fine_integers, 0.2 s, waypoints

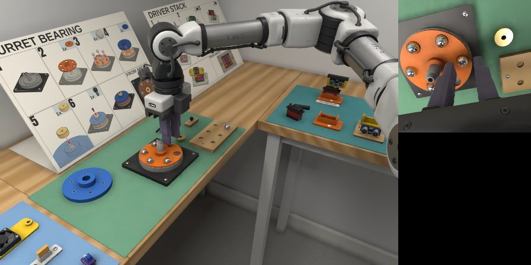R 720 -39 51, 0 0 -100, 5 -100 0, 24. Base. Camera 311 434 453, 48 -69 -53, -82 -57 0
72009,-3896,5116,31364,720,64,2427,0,0,0

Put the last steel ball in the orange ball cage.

68526,-11167,6116,31380,766,101,2427,-7,9,0
